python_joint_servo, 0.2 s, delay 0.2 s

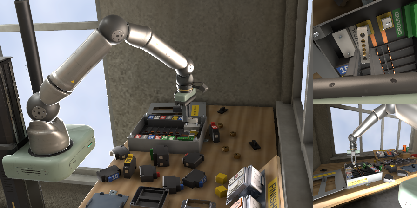R joints -15 43 29 93 -25 52 -112, 499 325 87, -1 0 -100, -26 -97 0, 15. Torso joints 549. Camera 779 -1079 703, -26 90 -36, 97 25 -7
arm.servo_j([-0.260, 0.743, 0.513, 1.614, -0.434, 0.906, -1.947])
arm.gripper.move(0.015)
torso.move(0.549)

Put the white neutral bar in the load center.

arm.servo_j([-0.309, 0.830, 0.558, 1.525, -0.503, 0.931, -2.106])
arm.gripper.move(0.000)
